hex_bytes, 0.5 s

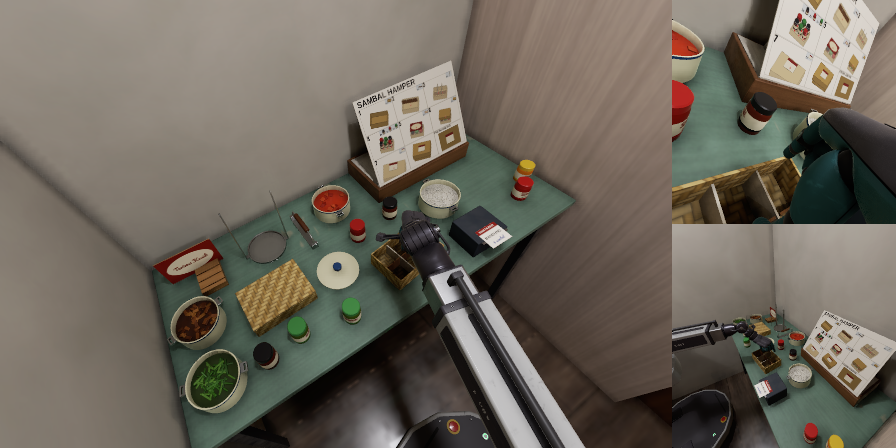R 129 745 546, -5 98 17, 22 -15 96, 40, tips 15 7 122, 15 89 122, 6 36 87, -8 31 78, -18 32 70. Base. Camera 847, -8 77 63, 99 11 0

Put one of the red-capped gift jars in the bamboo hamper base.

9958867BF7CE7353719048017E78007F480A8048038008147F3802806800800800800800800
